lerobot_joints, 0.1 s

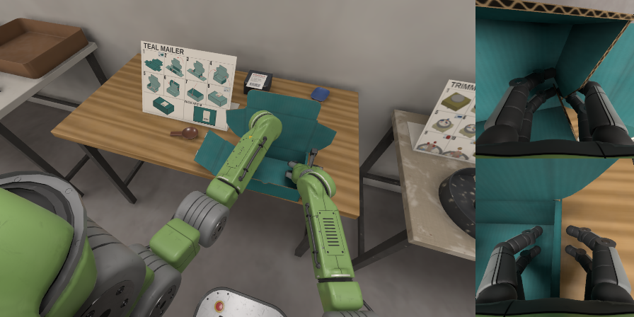R joints -19 -28 72 52 5 -61 124, 609 -58 823, 71 8 -70, 10 -100 -1, 36, tips 19 -26 147, 18 26 147, -18 26 147, -18 -33 147. L joints -13 7 51 43 28 -125 -34, 573 156 799, 6 26 -96, -4 97 25, 0, tips 17 9 148, 18 -5 145, -18 -4 145, -18 11 147. Torso joints 662. Base. Camera 103 23 1500, 57 19 -80, 31 -95 0
{"right_j1.pos": -19.0, "right_j2.pos": -28.4, "right_j3.pos": 72.5, "right_j4.pos": 51.9, "right_j5.pos": 4.8, "right_j6.pos": -60.7, "right_j7.pos": 123.5, "right_grip.pos": 29, "right_thumb_x.pos": 18.9, "right_thumb_y.pos": -26.1, "right_thumb_z.pos": 147.2, "right_index_x.pos": 18.4, "right_index_y.pos": 25.9, "right_index_z.pos": 146.6, "right_middle_x.pos": -18.4, "right_middle_y.pos": 25.8, "right_middle_z.pos": 146.6, "right_ring_x.pos": -18.4, "right_ring_y.pos": -33.1, "right_ring_z.pos": 146.9, "left_j1.pos": -12.6, "left_j2.pos": 7.1, "left_j3.pos": 50.7, "left_j4.pos": 42.8, "left_j5.pos": 28.1, "left_j6.pos": -124.7, "left_j7.pos": -34.5, "left_grip.pos": 0, "left_thumb_x.pos": 17.1, "left_thumb_y.pos": 8.8, "left_thumb_z.pos": 147.8, "left_index_x.pos": 18.4, "left_index_y.pos": -5.1, "left_index_z.pos": 145.3, "left_middle_x.pos": -18.4, "left_middle_y.pos": -3.6, "left_middle_z.pos": 144.7, "left_ring_x.pos": -18.4, "left_ring_y.pos": 10.8, "left_ring_z.pos": 147.4, "t1.pos": 662.0, "forward.pos": 0.0, "left.pos": 0.0, "turn_left.pos": 0.0}

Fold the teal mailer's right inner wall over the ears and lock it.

{"right_j1.pos": -19.1, "right_j2.pos": -28.5, "right_j3.pos": 72.5, "right_j4.pos": 52.0, "right_j5.pos": 4.4, "right_j6.pos": -60.7, "right_j7.pos": 123.9, "right_grip.pos": 28, "right_thumb_x.pos": 18.9, "right_thumb_y.pos": -26.1, "right_thumb_z.pos": 147.2, "right_index_x.pos": 18.4, "right_index_y.pos": 25.5, "right_index_z.pos": 146.5, "right_middle_x.pos": -18.4, "right_middle_y.pos": 25.3, "right_middle_z.pos": 146.7, "right_ring_x.pos": -18.4, "right_ring_y.pos": -26.3, "right_ring_z.pos": 146.9, "left_j1.pos": -12.6, "left_j2.pos": 7.1, "left_j3.pos": 50.5, "left_j4.pos": 42.8, "left_j5.pos": 27.9, "left_j6.pos": -124.4, "left_j7.pos": -34.5, "left_grip.pos": 0, "left_thumb_x.pos": 17.7, "left_thumb_y.pos": -5.3, "left_thumb_z.pos": 141.0, "left_index_x.pos": 19.4, "left_index_y.pos": 8.8, "left_index_z.pos": 138.3, "left_middle_x.pos": -17.4, "left_middle_y.pos": 8.5, "left_middle_z.pos": 137.8, "left_ring_x.pos": -17.4, "left_ring_y.pos": -10.0, "left_ring_z.pos": 137.5, "t1.pos": 662.0, "forward.pos": 0.0, "left.pos": 0.0, "turn_left.pos": 0.0}
